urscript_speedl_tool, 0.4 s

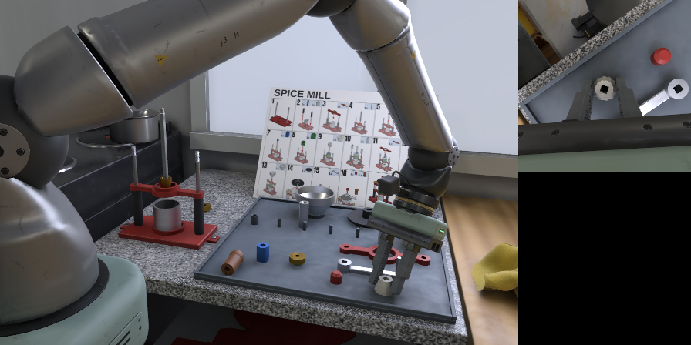R 208 388 645, -34 89 -30, -68 -1 73, 29. Camera 414, 0 30 95, 100 -1 0

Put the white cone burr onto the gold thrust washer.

speedl(in_tool([0.078, 0.088, -0.096, -0.05, 0.00, 0.11]), a=5)
rq_move(255)
